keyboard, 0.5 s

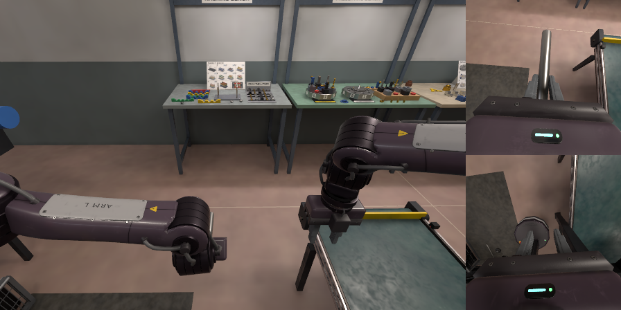R 219 459 330, -1 100 0, 100 1 -1, 42. L -71 536 361, 0 79 61, 100 0 0, 21. Base. Head 0 33. Camera 709, 0 55 83, 100 0 0

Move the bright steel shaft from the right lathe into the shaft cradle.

L> x21 B 77 1 0.0
